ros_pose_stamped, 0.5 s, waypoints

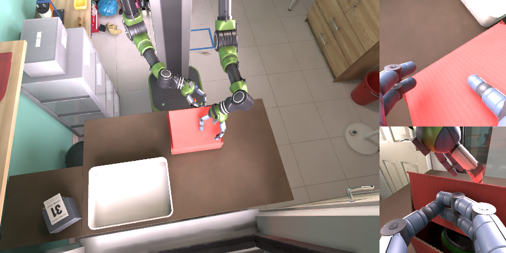R 582 69 186, 85 47 -22, 48 -88 0, 0, tips 0 -6 144, 12 1 145, -12 2 144. L 717 78 169, 43 -34 -84, -62 -78 0, 68, tips 0 42 145, 12 -43 147, -12 -43 146. Base. Camera 1071 -113 1171, -37 9 -93, 17 99 3
right_pose: {position: {x: 0.5816, y: 0.0687, z: 0.1862}, orientation: {x: -0.756, y: -0.195, z: -0.605, w: 0.157}}
right_gripper: {position: 0.0000}
right_thumb: {thumb_x: 0.0000, thumb_y: -0.0065, thumb_z: 0.1439}
right_index: {index_x: 0.0115, index_y: 0.0006, index_z: 0.1451}
right_middle: {middle_x: -0.0115, middle_y: 0.0022, middle_z: 0.1442}
left_pose: {position: {x: 0.7168, y: 0.0784, z: 0.1694}, orientation: {x: 0.904, y: -0.317, z: 0.271, w: 0.094}}
left_gripper: {position: 0.0681}
left_thumb: {thumb_x: 0.0000, thumb_y: 0.0423, thumb_z: 0.1454}
left_index: {index_x: 0.0115, index_y: -0.0429, index_z: 0.1467}
left_middle: {middle_x: -0.0115, middle_y: -0.0428, middle_z: 0.1463}
base: {forward: 0.0000, left: 0.0000, turn_left: 0.000}

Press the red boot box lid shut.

right_pose: {position: {x: 0.5761, y: 0.0678, z: 0.1614}, orientation: {x: -0.732, y: -0.190, z: -0.633, w: 0.164}}
right_gripper: {position: 0.0002}
right_thumb: {thumb_x: 0.0000, thumb_y: -0.0051, thumb_z: 0.1432}
right_index: {index_x: 0.0115, index_y: 0.0017, index_z: 0.1452}
right_middle: {middle_x: -0.0115, middle_y: 0.0040, middle_z: 0.1458}
left_pose: {position: {x: 0.7091, y: 0.0771, z: 0.1596}, orientation: {x: 0.893, y: -0.349, z: 0.270, w: 0.085}}
left_gripper: {position: 0.0731}
left_thumb: {thumb_x: 0.0000, thumb_y: 0.0473, thumb_z: 0.1454}
left_index: {index_x: 0.0115, index_y: -0.0432, index_z: 0.1467}
left_middle: {middle_x: -0.0115, middle_y: -0.0431, middle_z: 0.1463}
base: {forward: 0.0000, left: 0.0002, turn_left: 0.000}
